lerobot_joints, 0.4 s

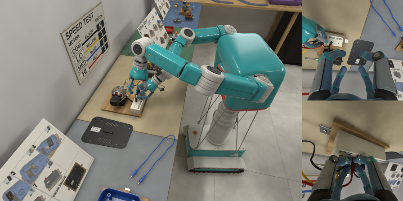R joints 109 5 -94 58 63 -56 27, 622 134 69, 70 17 -69, 25 85 46, 15, tips 0 -12 121, 11 0 121, 0 17 120, -15 0 120. L joints 114 47 -86 55 101 -97 -14, 618 263 231, 15 11 -98, -71 70 -3, 47, tips 0 30 123, 30 0 123, 0 -31 123, -30 0 123. Torso joints 306. Base. Camera 529 920 823, 2 -70 -71, -100 -3 -1
{"right_j1.pos": 108.6, "right_j2.pos": 5.2, "right_j3.pos": -93.9, "right_j4.pos": 57.5, "right_j5.pos": 63.5, "right_j6.pos": -56.0, "right_j7.pos": 26.9, "right_grip.pos": 12, "right_thumb_x.pos": 0.0, "right_thumb_y.pos": -11.6, "right_thumb_z.pos": 120.6, "right_index_x.pos": 11.3, "right_index_y.pos": 0.0, "right_index_z.pos": 120.9, "right_middle_x.pos": 0.0, "right_middle_y.pos": 16.6, "right_middle_z.pos": 120.4, "right_ring_x.pos": -14.5, "right_ring_y.pos": 0.0, "right_ring_z.pos": 120.4, "left_j1.pos": 114.1, "left_j2.pos": 47.5, "left_j3.pos": -86.3, "left_j4.pos": 55.2, "left_j5.pos": 101.3, "left_j6.pos": -97.2, "left_j7.pos": -13.9, "left_grip.pos": 37, "left_thumb_x.pos": 0.0, "left_thumb_y.pos": 30.1, "left_thumb_z.pos": 123.3, "left_index_x.pos": 30.1, "left_index_y.pos": 0.0, "left_index_z.pos": 123.4, "left_middle_x.pos": 0.0, "left_middle_y.pos": -30.5, "left_middle_z.pos": 123.2, "left_ring_x.pos": -30.1, "left_ring_y.pos": 0.0, "left_ring_z.pos": 123.4, "t1.pos": 306.1, "forward.pos": 0.0, "left.pos": 0.0, "turn_left.pos": 0.0}

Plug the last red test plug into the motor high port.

{"right_j1.pos": 108.6, "right_j2.pos": 5.2, "right_j3.pos": -93.7, "right_j4.pos": 57.2, "right_j5.pos": 63.8, "right_j6.pos": -56.1, "right_j7.pos": 26.4, "right_grip.pos": 40, "right_thumb_x.pos": 0.0, "right_thumb_y.pos": -33.3, "right_thumb_z.pos": 122.9, "right_index_x.pos": 35.4, "right_index_y.pos": 0.0, "right_index_z.pos": 123.1, "right_middle_x.pos": 0.0, "right_middle_y.pos": 31.7, "right_middle_z.pos": 123.2, "right_ring_x.pos": -38.6, "right_ring_y.pos": 0.0, "right_ring_z.pos": 123.1, "left_j1.pos": 108.9, "left_j2.pos": 59.7, "left_j3.pos": -87.7, "left_j4.pos": 70.9, "left_j5.pos": 91.8, "left_j6.pos": -91.7, "left_j7.pos": -41.0, "left_grip.pos": 37, "left_thumb_x.pos": 0.0, "left_thumb_y.pos": 30.1, "left_thumb_z.pos": 123.4, "left_index_x.pos": 30.1, "left_index_y.pos": 0.0, "left_index_z.pos": 123.5, "left_middle_x.pos": 0.0, "left_middle_y.pos": -30.5, "left_middle_z.pos": 124.0, "left_ring_x.pos": -30.4, "left_ring_y.pos": 0.0, "left_ring_z.pos": 123.3, "t1.pos": 306.1, "forward.pos": 0.1, "left.pos": 0.0, "turn_left.pos": 0.0}
